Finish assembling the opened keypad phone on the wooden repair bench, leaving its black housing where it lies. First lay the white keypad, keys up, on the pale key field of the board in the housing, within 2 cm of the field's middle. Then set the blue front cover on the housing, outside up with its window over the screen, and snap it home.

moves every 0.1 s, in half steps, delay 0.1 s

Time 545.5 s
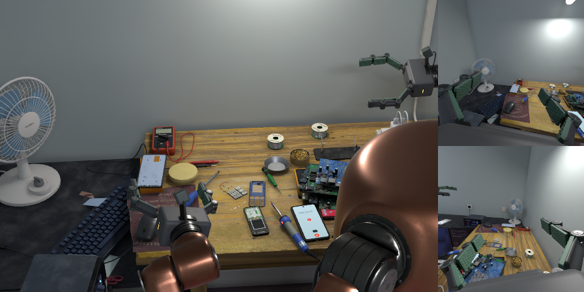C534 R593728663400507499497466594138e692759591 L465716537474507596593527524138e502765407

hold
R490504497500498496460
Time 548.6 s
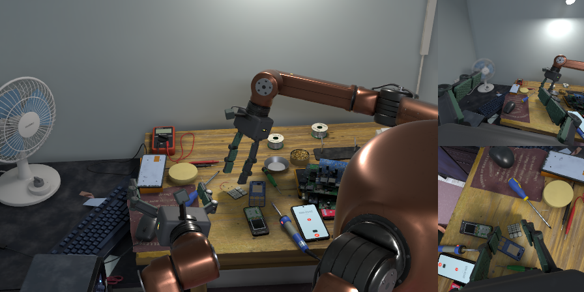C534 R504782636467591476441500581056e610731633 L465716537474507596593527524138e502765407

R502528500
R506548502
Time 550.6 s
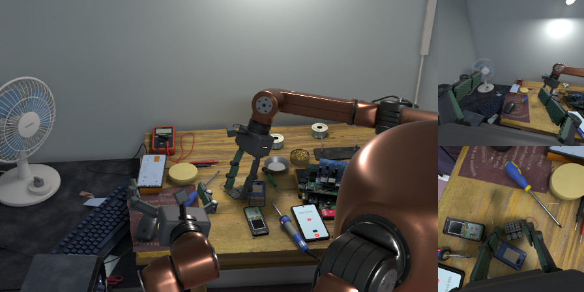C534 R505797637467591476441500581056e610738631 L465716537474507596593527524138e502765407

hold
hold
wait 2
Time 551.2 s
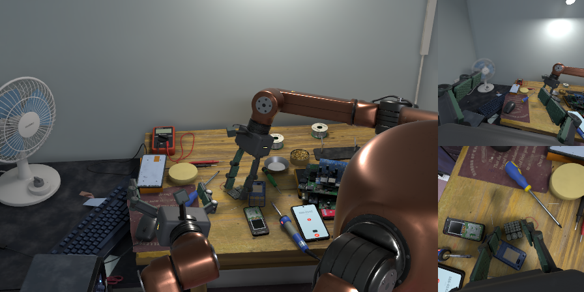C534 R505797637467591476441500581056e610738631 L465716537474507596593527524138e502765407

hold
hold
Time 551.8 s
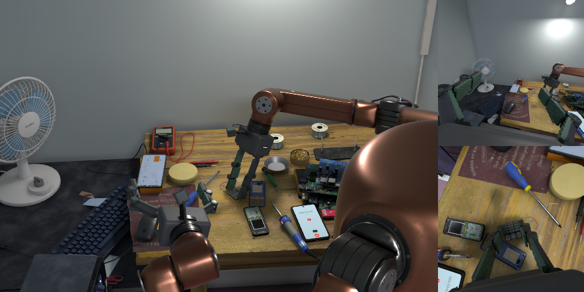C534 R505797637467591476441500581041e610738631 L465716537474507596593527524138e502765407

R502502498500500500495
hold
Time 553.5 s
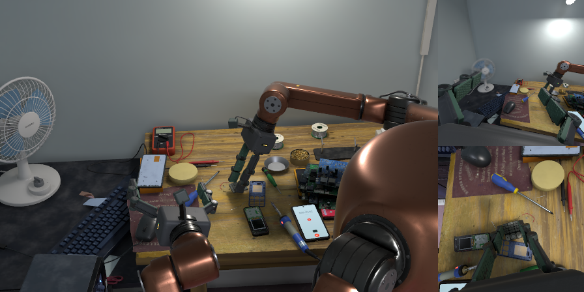C534 R505789635461592490476500597041e618736633 L465716537474507596593527524138e502765407

R509484479500550500500
R511488477500550500500
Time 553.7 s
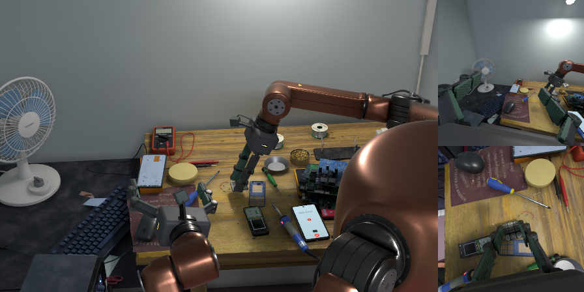C534 R506787633460591497493500600041e619736634 L465716537474507596593527524138e502765407

R511490475500552500500e506508498
R511492475500552500500
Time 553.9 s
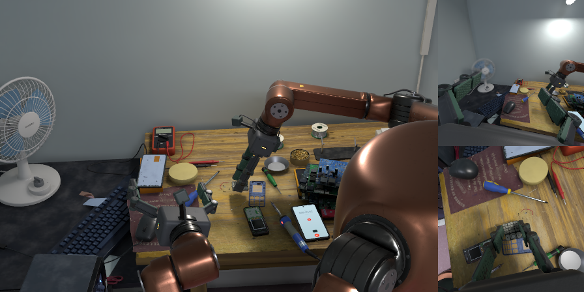C534 R507786632460591501504500600041e620736634 L465716537474507596593527524138e502765407

R510494473500552500500
R510494473500550500500
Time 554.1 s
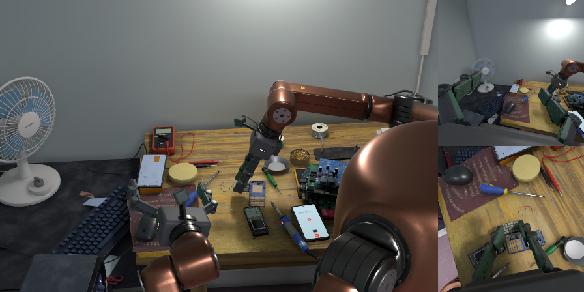C534 R507786630460591507518500598041e620737633 L465716537474507596593527524138e502765407

R512496471500550500500
R512498471500550500500
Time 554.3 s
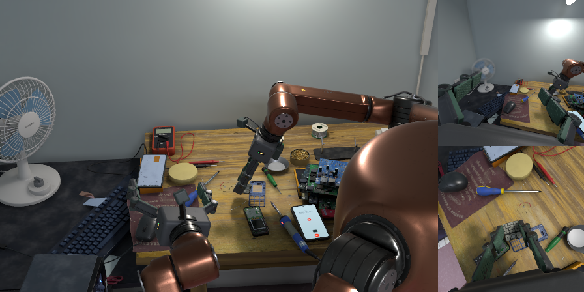C534 R508786628461591513531500595041e619737633 L465716537474507596593527524138e502765407

R512498471500552500500
R512500471500552498500
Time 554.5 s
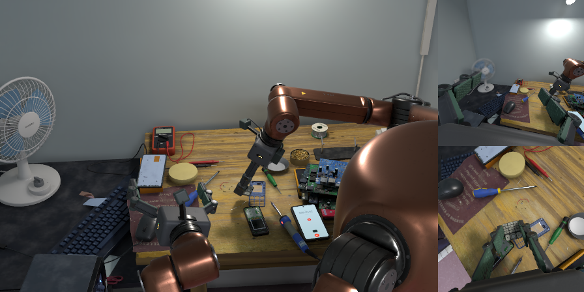C534 R509785626463591518544500590041e617739632 L465716537474507596593527524138e502765407

R512500473500552498500
R512502473500552498500
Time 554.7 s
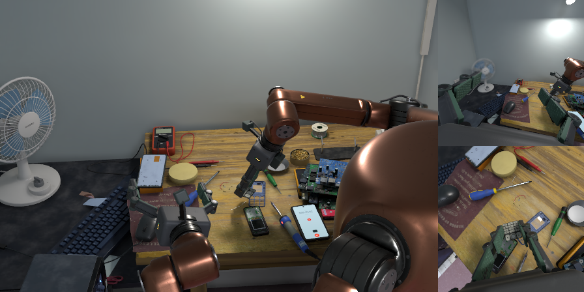C534 R510785623466591523556500583041e615740631 L465716537474507596593527524138e502765407

R513504475500552500500
R512506473500550500500e461510484
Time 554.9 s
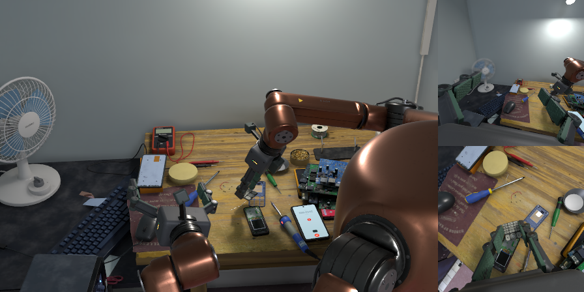C534 R512786621471592528570500571041e612741630 L465716537474507596593527524138e502765407

R513508475502550500500e458490494
R511510475502550498500e454470503
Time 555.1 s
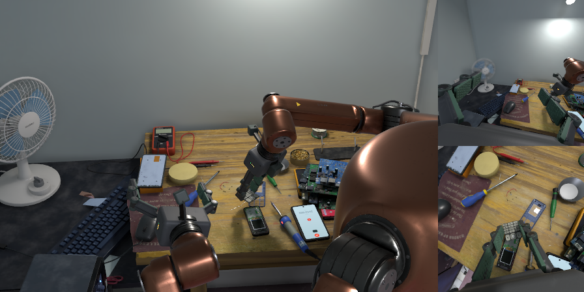C534 R512786619474592531577500564041e609741629 L465716537474507596593527524138e502765407

R511512477500552500500e452458505
R511516477500552500500e450456505
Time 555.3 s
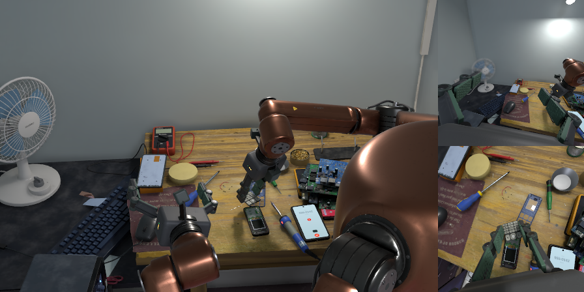C534 R513787617479591535585500552041e605738629 L465716537473507596593527524138e502765407

R511518481500548500500e454462501
R509520485500544500500e458470498
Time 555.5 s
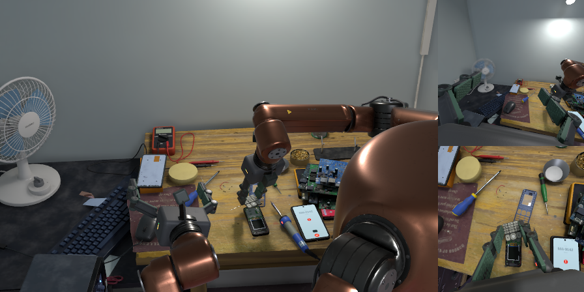C534 R514788616484591538592500539041e601735630 L465716537473507596593527524138e502765407

R507516490500534498500e466476498
R506512492498526498500e474480500
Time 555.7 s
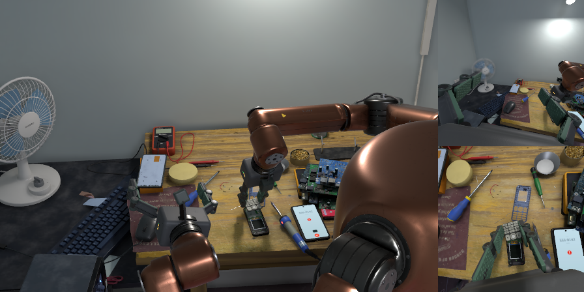C534 R514790614488591539596500528041e598733629 L465716537473507596593527524138e502765407

hold
hold
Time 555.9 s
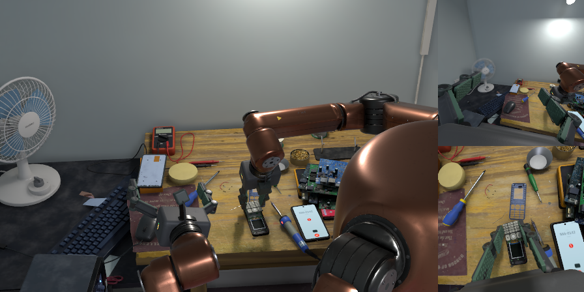C534 R515791614492591540598499522041e597731629 L465716537473507596593527524138e502765407

R500500500500502500500
R500500500
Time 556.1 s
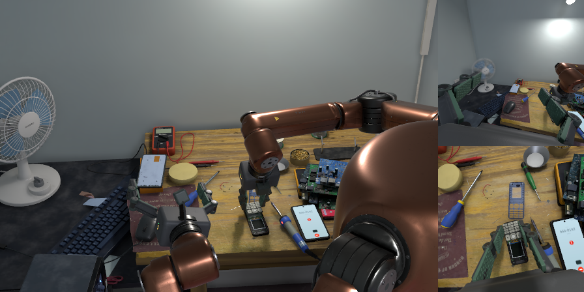C534 R515791614493592539598499520041e597731629 L465716537474507596593527524138e502765407

hold
hold
R500502500e500494502
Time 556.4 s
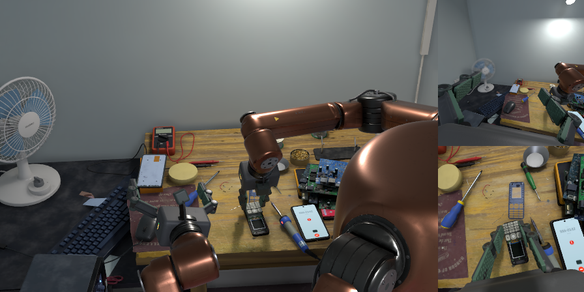C534 R515791614493591540598499520041e596731629 L465716537474507596593527524138e502765407

R500506500500500502500e500490504
R500512500e498486504
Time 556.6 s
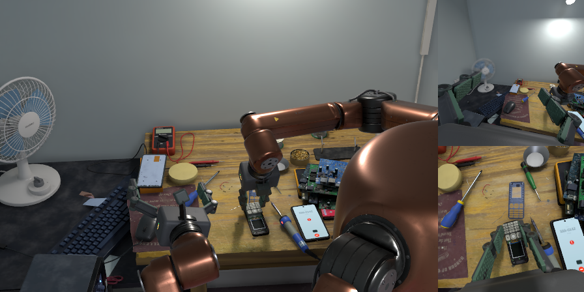C534 R515792614492591540598500520041e596731629 L465716537474507596593527524138e502765407

R500516500e498486504
R502514500
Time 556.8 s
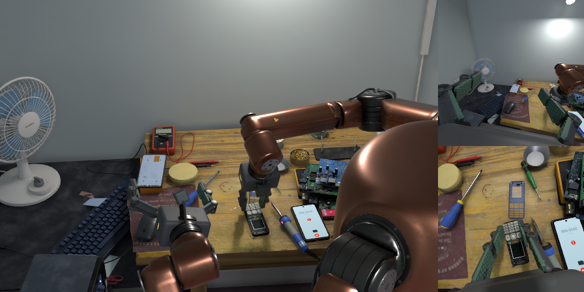C534 R515793614492591540598500520041e596730630 L465716537474507596593527524138e502765407

R502510500
R502506500
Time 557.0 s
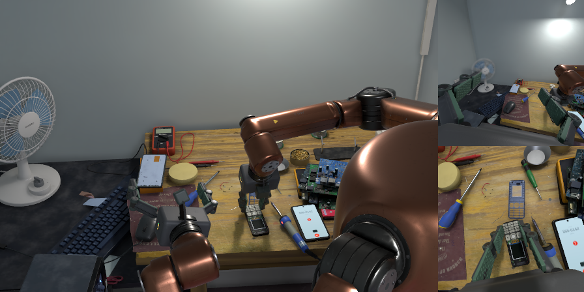C534 R515794614492591540598500520041e596729630 L465716537474507596593527524138e502765407

hold
hold
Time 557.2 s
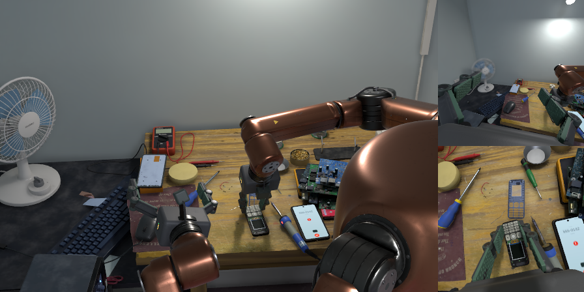C534 R515794614492591540598500520041e596729630 L465716537474507596593527524138e502765407

R500500500
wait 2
R500500500500500500510
hold
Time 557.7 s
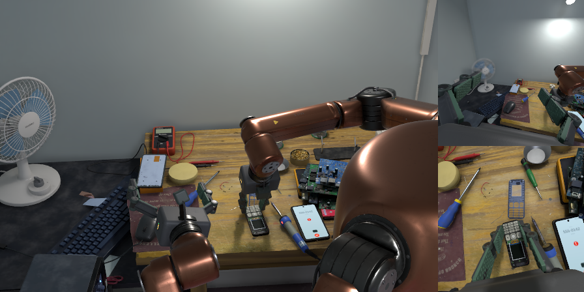C534 R515794614492591540598500520041e596729630 L465716537474507596593527524138e502765407

hold
hold
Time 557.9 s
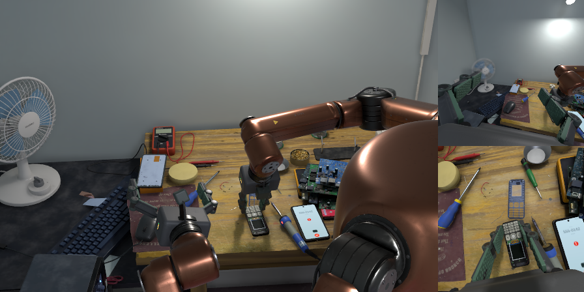C534 R515794614492591540598500520051e596729630 L465716537474507596593527524138e502765407

hold
hold
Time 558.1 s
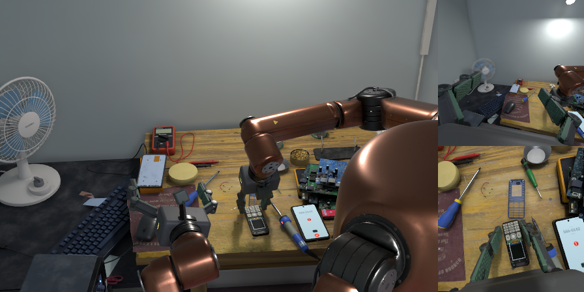C534 R515794614492591540598500520051e596729630 L465716537474507596593527524138e502765407

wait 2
R500486500500502500511
R502472504500506500500
R503448518500512500500
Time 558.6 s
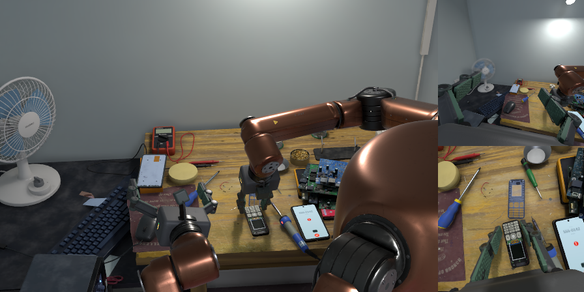C534 R515794614492591540598500519054e596729630 L465716537474507596593527524138e502765407

R508434540500518500500
R512442573502524500500
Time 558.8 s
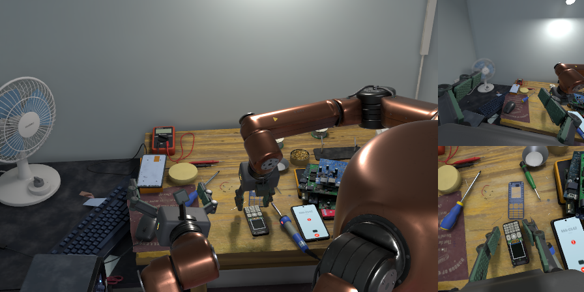C534 R515790615493591540599500516062e596726631 L465716537474507596593527524138e502765407

R518462601500526500500
R521488617500528500500
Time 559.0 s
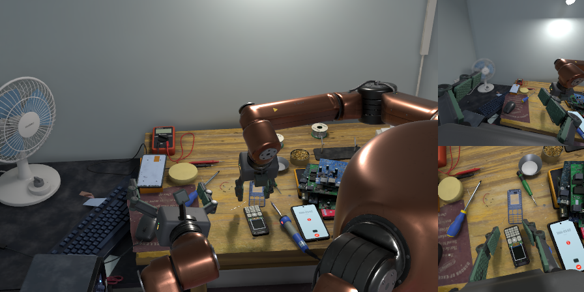C534 R516785621496591541600500510062e598724632 L465716537474507596593527524138e502765407

R521504613500528500500
R517516589502524500500
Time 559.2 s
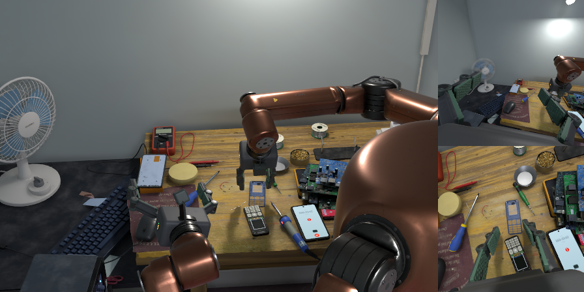C534 R518784630499591541600500502062e601722634 L465716537474507596593527524138e502765407

R514520561502516500500
R508516534502510500500
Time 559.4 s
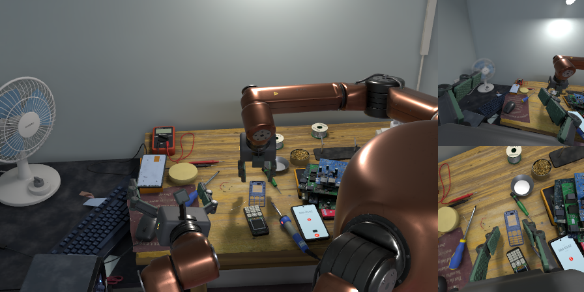C534 R519785637502591541600500495062e602723634 L465716537474507596593527524138e502765407

hold
hold
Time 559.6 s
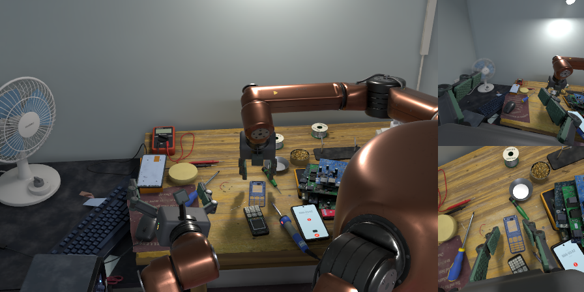C534 R519787640503591541600500493062e602723634 L465716537474507596593527524138e502765407

hold
hold
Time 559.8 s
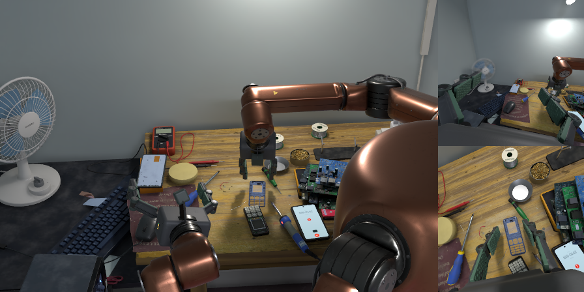C534 R520787640503591541600500492062e602723634 L465716537474507596593527524138e502765407

R500512500
R500526500
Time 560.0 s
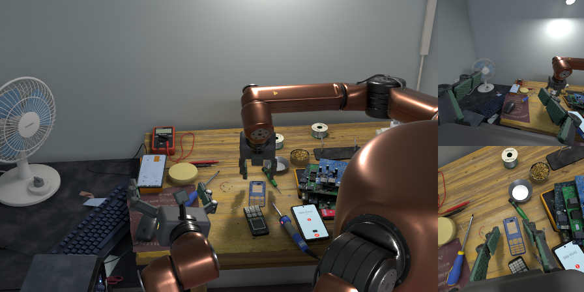C534 R520787640503591541600500492062e602723634 L465716537474507596593527524138e502765407

R502542500
R502548498
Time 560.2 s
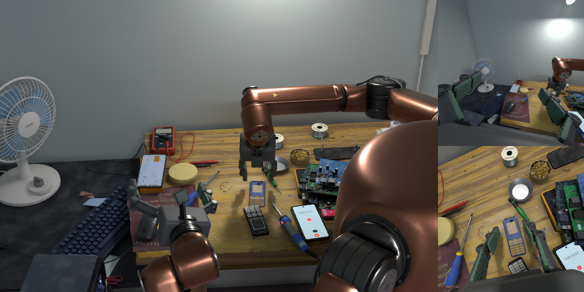C534 R520790640504591541600500492062e602725634 L465716537474507596593527524138e502765407

R502540498
R500530498
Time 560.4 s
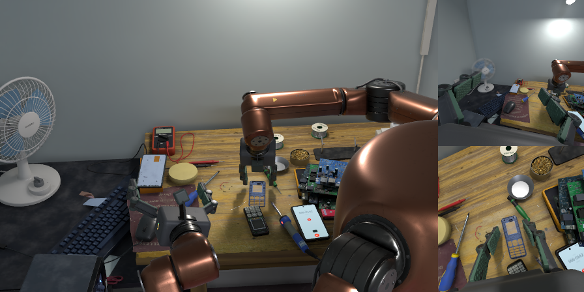C534 R520794640504591541600500492062e602726633 L465716537474507596593527524138e502765407

hold
hold
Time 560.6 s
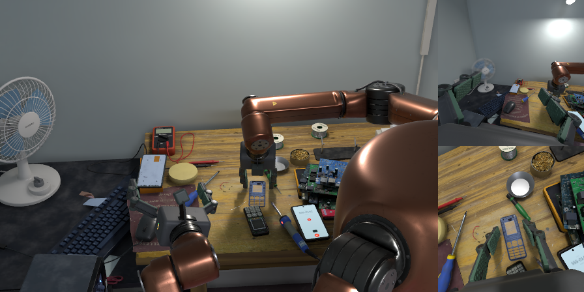C534 R520796640504591541600500492062e602727633 L465716537474507596593527524138e502765407

hold
hold
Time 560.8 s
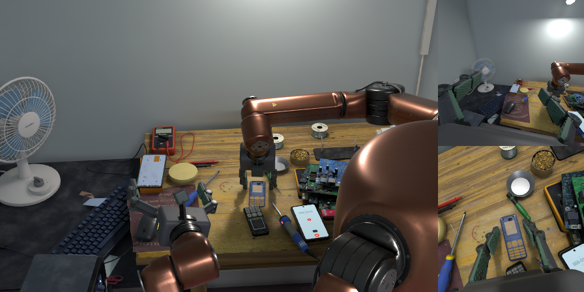C534 R520796640503591541600500492062e602727633 L465716537474507596593527524138e502765407

hold
R502504500
R502508500
R502512500
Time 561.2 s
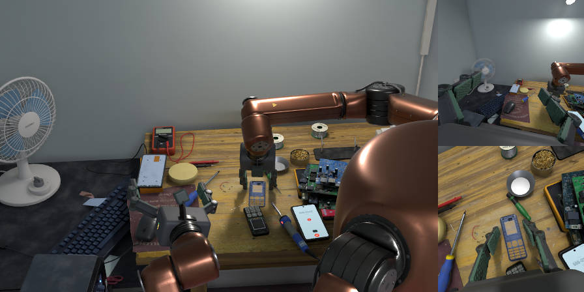C534 R520796640503591541600500492062e602728633 L465716537474507596593527524138e502765407

R500512500
hold
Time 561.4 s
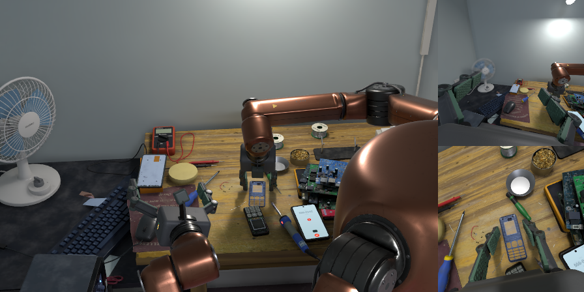C534 R520797640503591541600500492062e602728633 L465716537474507596593527524138e502765407

R500500500
hold
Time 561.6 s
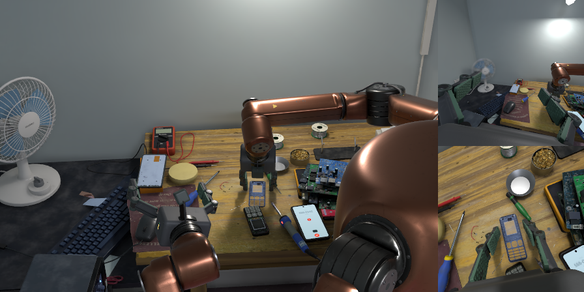C534 R520797640503591541600500492062e602728633 L465716537474507596593527524138e502765407

hold
hold
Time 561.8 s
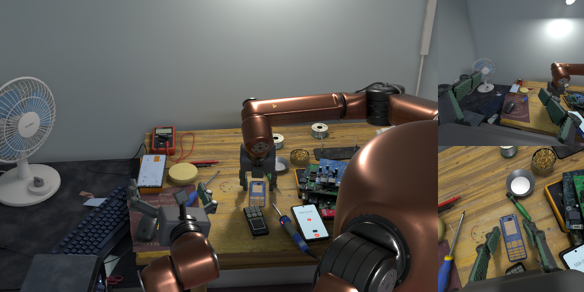C534 R520797640503591541600500492062e602728633 L465716537474507596593527524138e502765407

hold
hold
R500500500500498500478
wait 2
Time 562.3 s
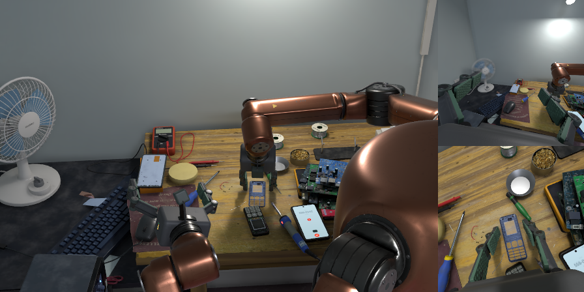C534 R520797640503591541600500493058e602728633 L465716537474507596593527524138e502765407

hold
hold
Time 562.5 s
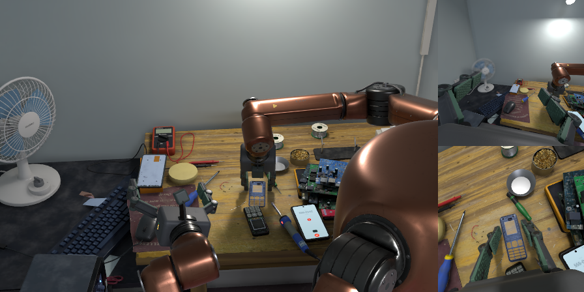C534 R520797640503591541600500493047e602728633 L465716537474507596593527524138e502765407

hold
hold
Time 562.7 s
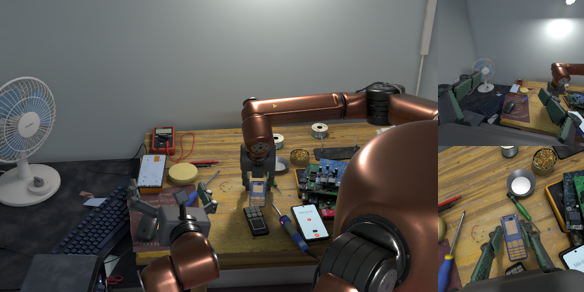C534 R520797640503591541600500493047e602728633 L465716537474507596593527524138e502765407

hold
R502502500500500500492
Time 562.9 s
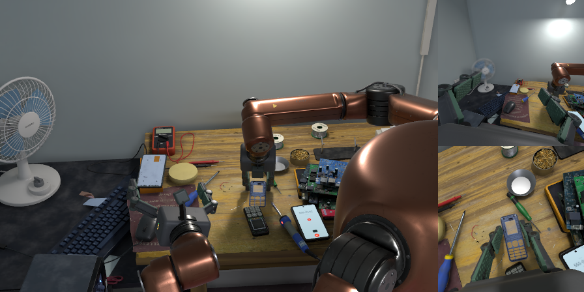C534 R520797640503591541600500493046e602728633 L465716537474507596593527524138e502765407

hold
hold
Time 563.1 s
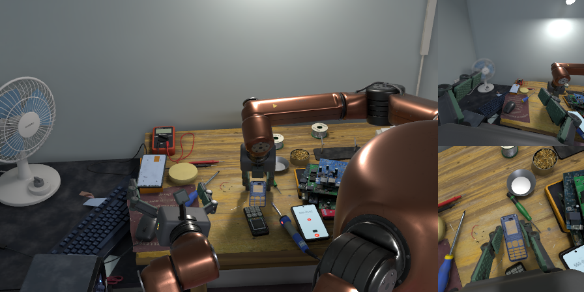C534 R520797640503591541600500493046e602728633 L465716537474507596593527524138e502765407

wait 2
R502488500496500500500 L504496502500502500460
R502470500492500502500 L510494505500502500460
